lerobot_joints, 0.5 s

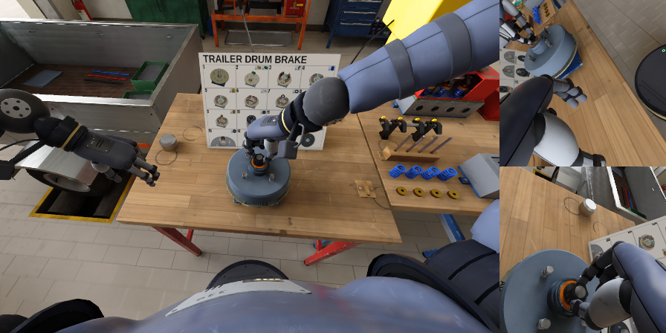R joints 137 34 -141 133 72 -22 54, 403 -70 1009, -1 0 -100, 61 79 -1, 9, tips 13 31 124, 16 64 125, 7 45 63, -10 43 56, -22 42 51. L joints 104 74 -109 116 125 -67 -68, 390 250 987, 0 0 -100, 17 99 0, 75, tips 15 -2 124, 24 -92 125, 6 -92 125, -10 -40 66, -21 -39 60. Torso joints 693. Base. Head -7 56. Camera 122 -8 1392, 55 -7 -83, -13 -99 0
{"right_j1.pos": 137.1, "right_j2.pos": 33.9, "right_j3.pos": -140.6, "right_j4.pos": 133.5, "right_j5.pos": 71.9, "right_j6.pos": -22.0, "right_j7.pos": 54.2, "right_grip.pos": 9, "right_thumb_x.pos": 13.0, "right_thumb_y.pos": 30.7, "right_thumb_z.pos": 123.5, "right_index_x.pos": 15.5, "right_index_y.pos": 63.6, "right_index_z.pos": 125.1, "right_middle_x.pos": 6.9, "right_middle_y.pos": 44.9, "right_middle_z.pos": 62.8, "right_ring_x.pos": -9.9, "right_ring_y.pos": 42.9, "right_ring_z.pos": 56.3, "right_little_x.pos": -21.8, "right_little_y.pos": 42.0, "right_little_z.pos": 50.6, "left_j1.pos": 104.3, "left_j2.pos": 74.2, "left_j3.pos": -108.5, "left_j4.pos": 116.0, "left_j5.pos": 125.4, "left_j6.pos": -66.8, "left_j7.pos": -67.6, "left_grip.pos": 78, "left_thumb_x.pos": 14.9, "left_thumb_y.pos": -1.6, "left_thumb_z.pos": 124.4, "left_index_x.pos": 23.9, "left_index_y.pos": -91.8, "left_index_z.pos": 125.3, "left_middle_x.pos": 6.4, "left_middle_y.pos": -91.9, "left_middle_z.pos": 125.4, "left_ring_x.pos": -9.9, "left_ring_y.pos": -39.8, "left_ring_z.pos": 65.9, "left_little_x.pos": -21.5, "left_little_y.pos": -38.7, "left_little_z.pos": 59.7, "t1.pos": 693.4, "forward.pos": 0.0, "left.pos": 0.0, "turn_left.pos": 0.0, "pan.pos": -7.2, "tilt.pos": 56.1}

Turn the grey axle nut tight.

{"right_j1.pos": 123.7, "right_j2.pos": 32.3, "right_j3.pos": -120.6, "right_j4.pos": 138.9, "right_j5.pos": 60.3, "right_j6.pos": -62.9, "right_j7.pos": 100.7, "right_grip.pos": 0, "right_thumb_x.pos": 20.5, "right_thumb_y.pos": 58.6, "right_thumb_z.pos": 112.6, "right_index_x.pos": 20.6, "right_index_y.pos": 34.9, "right_index_z.pos": 112.2, "right_middle_x.pos": 6.9, "right_middle_y.pos": 45.0, "right_middle_z.pos": 62.8, "right_ring_x.pos": -9.9, "right_ring_y.pos": 42.9, "right_ring_z.pos": 55.3, "right_little_x.pos": -21.2, "right_little_y.pos": 41.3, "right_little_z.pos": 51.0, "left_j1.pos": 104.3, "left_j2.pos": 74.5, "left_j3.pos": -108.5, "left_j4.pos": 116.0, "left_j5.pos": 125.5, "left_j6.pos": -66.9, "left_j7.pos": -67.9, "left_grip.pos": 78, "left_thumb_x.pos": 14.8, "left_thumb_y.pos": -1.2, "left_thumb_z.pos": 123.9, "left_index_x.pos": 24.0, "left_index_y.pos": -91.9, "left_index_z.pos": 125.2, "left_middle_x.pos": 6.2, "left_middle_y.pos": -92.3, "left_middle_z.pos": 125.3, "left_ring_x.pos": -10.0, "left_ring_y.pos": -39.9, "left_ring_z.pos": 65.5, "left_little_x.pos": -21.1, "left_little_y.pos": -39.1, "left_little_z.pos": 59.3, "t1.pos": 693.3, "forward.pos": -0.1, "left.pos": 0.0, "turn_left.pos": 0.0, "pan.pos": -7.1, "tilt.pos": 56.1}
